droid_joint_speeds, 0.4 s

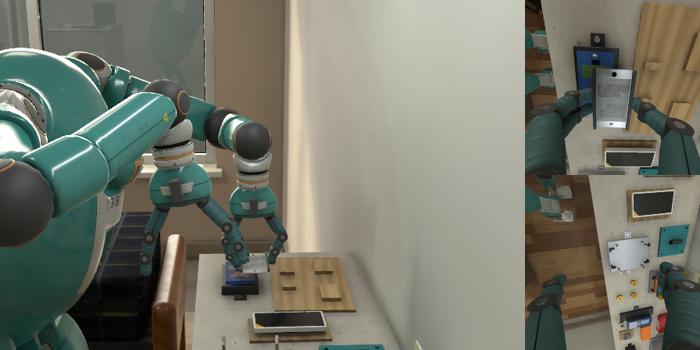R joints 42 85 -13 143 90 -99 66, 319 -297 986, 16 -4 -99, 99 -1 16, 126, tips 0 -75 146, 12 74 147, -12 74 147. L joints 77 28 -61 101 -111 100 85, 409 -2 864, 2 1 -100, 100 4 2, 51, tips 0 34 145, 12 -34 146, -12 -34 146. Torso joints 466. Camera 405 -1263 1391, 2 96 -27, 100 -1 1

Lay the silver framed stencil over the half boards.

[0.00, -0.01, -0.01, 0.00, -0.01, 0.00, 0.00, 0.00, 0.000, 0.000, 0.000, 0.000, 0.000, 0.000, 0.000, 0.000, 0.000, 0.03, 0.12, -0.16, 0.27, 0.08, -0.10, 0.22, 0.72, 0.000, 0.000, 0.000, 0.000, 0.000, 0.000, 0.000, 0.000, 0.000, 0.001]
